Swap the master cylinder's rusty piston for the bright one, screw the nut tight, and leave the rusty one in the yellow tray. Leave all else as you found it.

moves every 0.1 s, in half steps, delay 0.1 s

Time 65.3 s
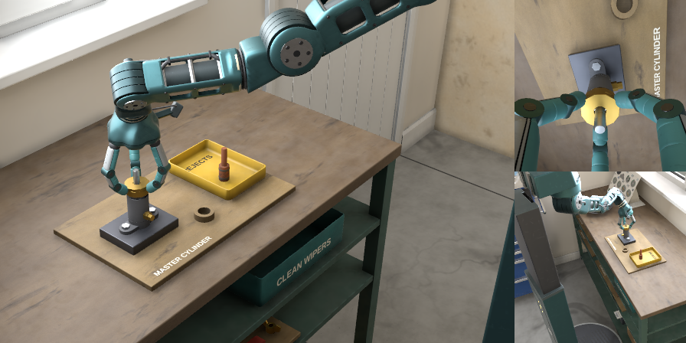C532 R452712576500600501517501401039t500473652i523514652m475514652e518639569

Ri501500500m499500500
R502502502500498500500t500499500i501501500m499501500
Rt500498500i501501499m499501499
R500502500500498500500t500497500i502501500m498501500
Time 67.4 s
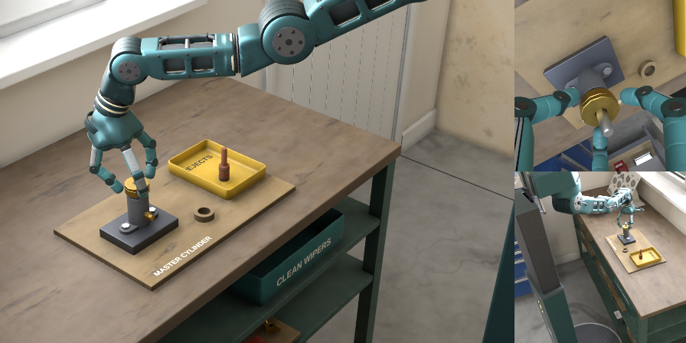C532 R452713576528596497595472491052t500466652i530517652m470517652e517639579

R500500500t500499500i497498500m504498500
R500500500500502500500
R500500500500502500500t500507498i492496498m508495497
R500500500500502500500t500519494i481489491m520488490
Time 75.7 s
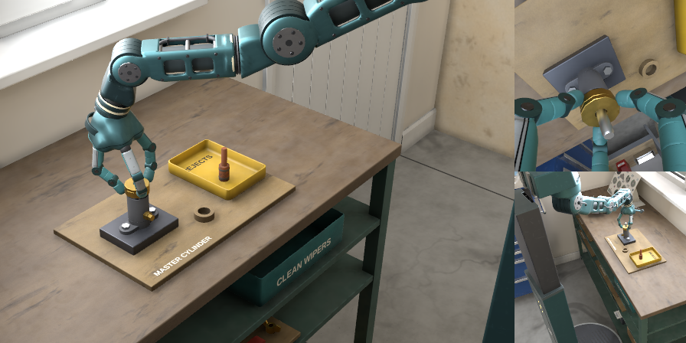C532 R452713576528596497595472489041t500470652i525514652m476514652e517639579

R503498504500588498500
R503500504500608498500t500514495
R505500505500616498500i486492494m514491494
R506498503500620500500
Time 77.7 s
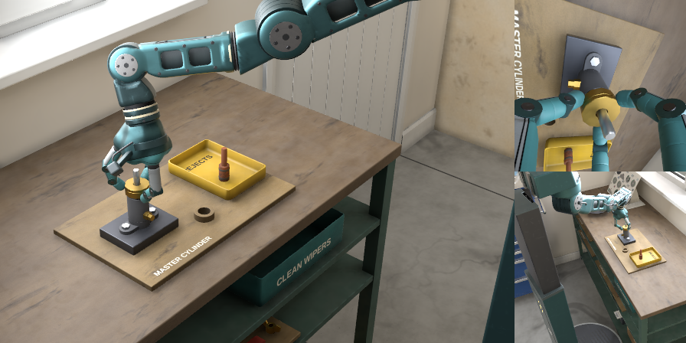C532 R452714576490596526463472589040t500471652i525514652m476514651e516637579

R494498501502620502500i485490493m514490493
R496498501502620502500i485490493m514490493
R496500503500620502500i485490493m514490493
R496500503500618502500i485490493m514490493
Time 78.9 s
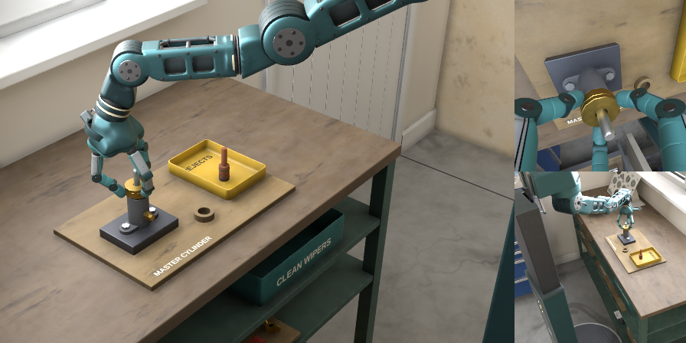C532 R452714576527596505594472518040t500471652i525514652m477514652e517639579

Ri486489494m514489494
R500498502i486489493m514489493
Ri486490493m513489493
Rt500513495i487490494m513490493
Ri487490494m512490493
Ri487490494m512490494
Rt500514495i487490494m513489494
Rt500507498i493495497m507494497
Rt500499500i499500500m501500500
Ri501500500m499500500
R500498502500498498500t500499500i501501500m499501500
R500498500500478498500t500498500i502501500m499501500
R502500498500446500500t500498500i502501500m498501500
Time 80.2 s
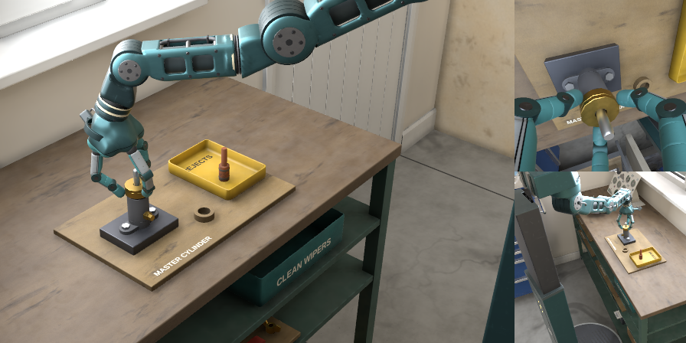C532 R452713576528596506594471521045t500468652i526515652m474515652e516638579

R504500497500416500500t500497500i503502500m498501500
R504500497500396500500m497502500
R504500497500386500500
R504500499500382500500i501501500m498501500
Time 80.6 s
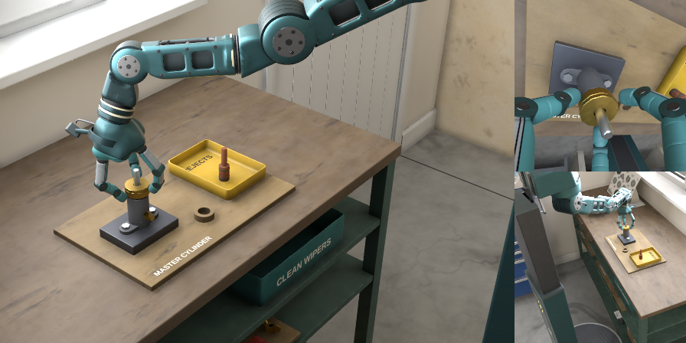C532 R452713576521596520569471566050t500465652i529517652m472516652e517639579

R504500501500382500500m498501500
R504500501500382500500t500499500i501501500
R504500501500382500500
R504500501500382498500
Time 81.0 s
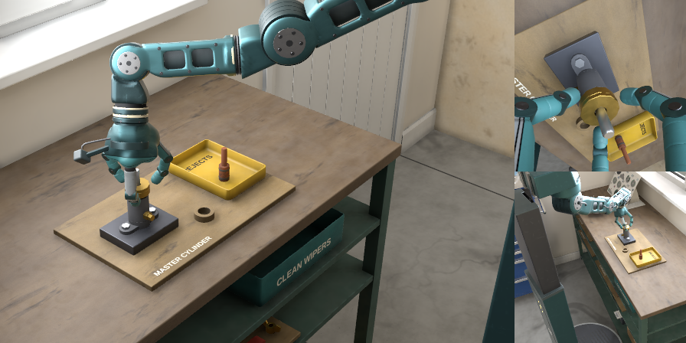C532 R452714576494596528481471594054t500464652i530518652m469518652e517639579

R504500502500382498500
R501498504500382500500
R501498504500382500500
R501500504500384500500
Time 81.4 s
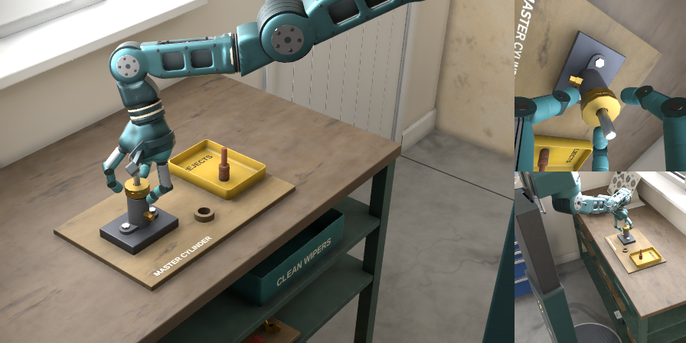C532 R452714576476596516421471554055t500464652i531518652m469518652e516638579

R502500502500382500500
R500498502502380500500
R500498502502382500500
R498500502500382500500
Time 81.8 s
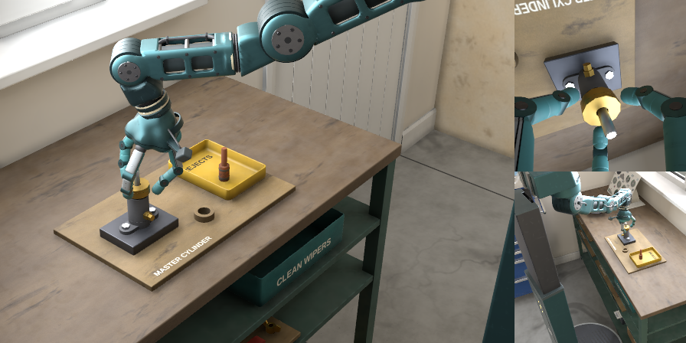C532 R452713576472596492408471473055t500464652i531518652m469518652e516638579

R498502502500382500500
R496500501502382500500
R496500501502382500500
R496498499502382500500
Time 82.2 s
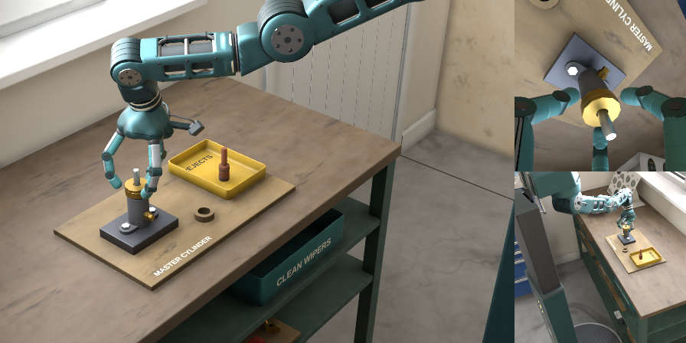C532 R452714576489596473463471412055t500464652i531518652m469518652e516638579

R496500498502382500500
R496500498500382500500
R496500498500382500500
R496500498500384502500
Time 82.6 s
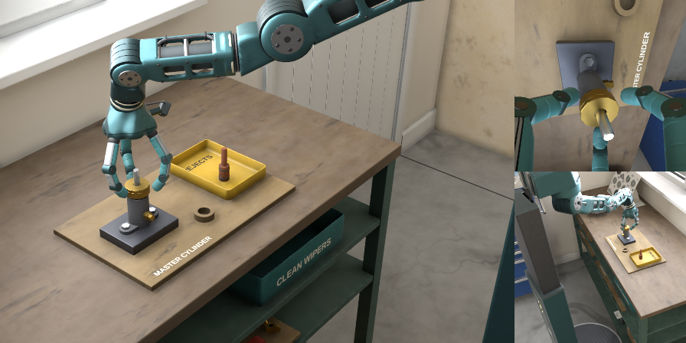C532 R452713576517596476554471421055t500464652i531518652m469518652e516637579

R498500498500396502500
R498500500500414502500
R498502500500444500500
R500502500500476500500
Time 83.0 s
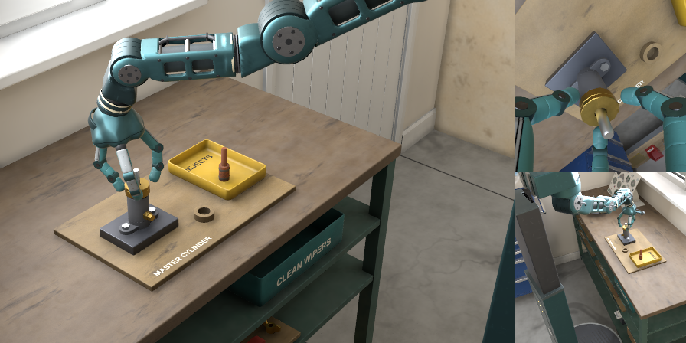C532 R452713576527596493593472476055t500464652i531518652m469518652e516638579

hold
hold
hold
R500500500500500500500
Rt500502500i498499500m502499500
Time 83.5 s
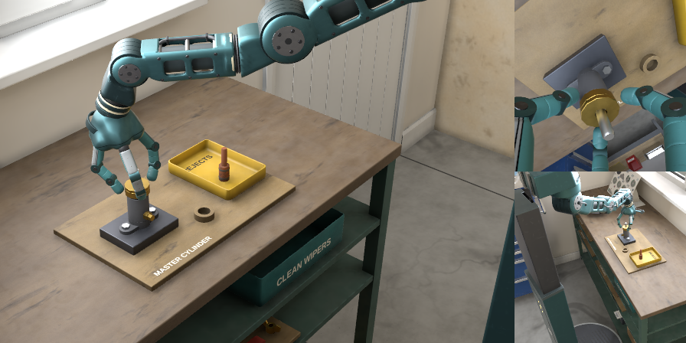C532 R452714576528596494594472481055t500464652i531518652m469518652e517638579

Rt500508500i493496500m507496500
R502500500500502500500t500502499i497498499m503498499
Rt500511497i486492495m514492495
R502500500500502500500t500499500i498499500m503498500
Rt500500501i501501501m500500501
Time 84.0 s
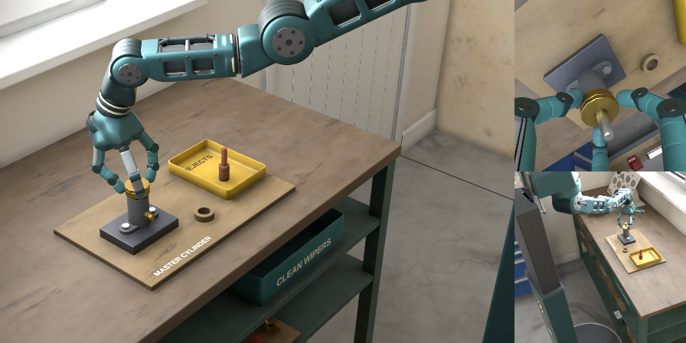C532 R452714576528596494594472480042t500469652i524514651m475514651e517639579

R500498500500502500500t500510497i488493496m513493495
Rt500521491i475486487m525486486
R500500502500506500500t500526488i470483482m530482481
R502500502500526500500t500524489
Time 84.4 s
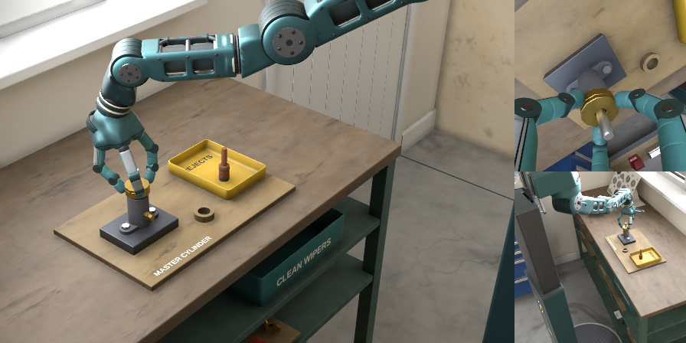C532 R452714576527596494594472479039t500471652i523513651m476514651e517639579

R502498502500550500500
R504498502500578498500
R504498502498600498500
R506500503500612500500
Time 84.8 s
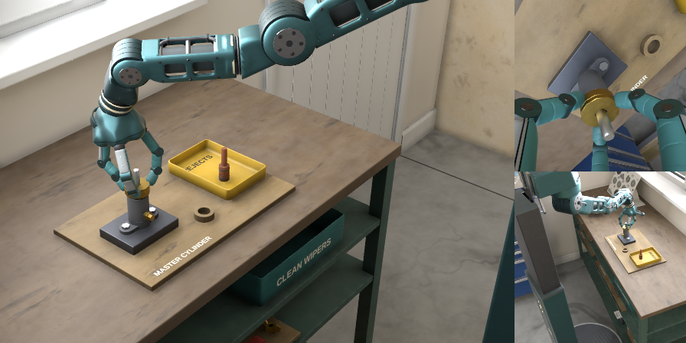C532 R452714576524596484580472448038t500472651i523513651m477514651e517639579

R506498503500614500500
R506498501500614498500
R506498501498614498500
R506498499498614500500
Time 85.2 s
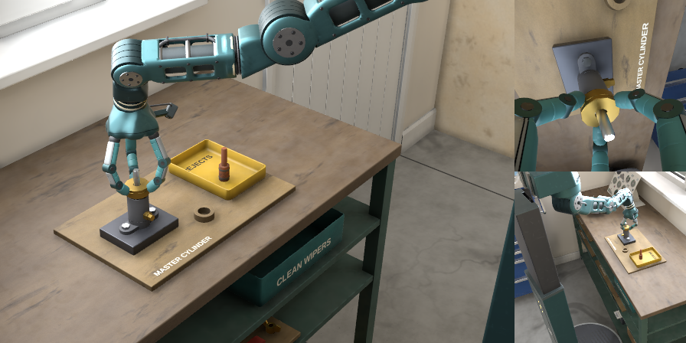C532 R452714576501596472504472404038t500472651i523513651m477514651e517638579

R506498499498614500500
R504498499500614500500
R504498497500614500500
R502498496498614500500
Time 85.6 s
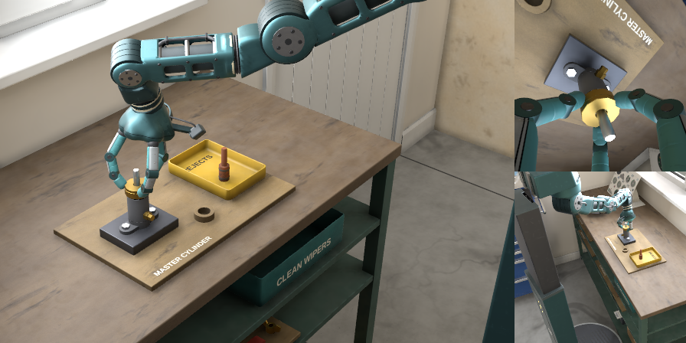C532 R452714576479596481430472434038t500472651i523513651m476514651e517638579

R502498496498612500500
R501498496498612500500
R500498498498614500500
R498498498498614502500
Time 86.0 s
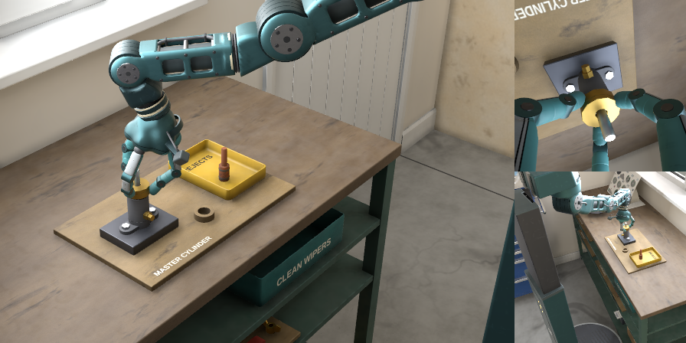C532 R453714576472596500404472499038t500472651i523513651m476514651e516637579

R498498498500614502500
R498498498500614500500
R498498500500614500500
R496500499500614502500
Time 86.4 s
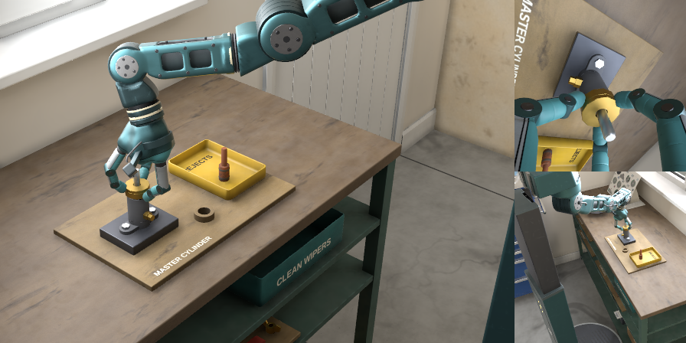C532 R452714576482596521436472571038t500472651i523513651m477514651e516637579

R496500501500614502500
R498498502500614502500
R498498504502616502500
R498500504502614500500t500522490i470484481m529484482
